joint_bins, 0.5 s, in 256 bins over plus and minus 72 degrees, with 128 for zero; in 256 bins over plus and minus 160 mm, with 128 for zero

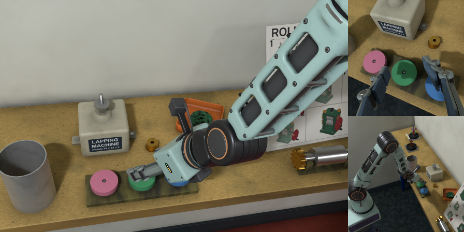R joints 20 34 26 136 -2 -23 -23, 516 83 82, 57 23 -79, 38 -93 1, 67. Torso joints 430. Base. Camera 79 267 697, 63 -33 -71, -39 -92 8

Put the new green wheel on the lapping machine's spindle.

126 128 128 129 130 128 128 124 128 128 128 128
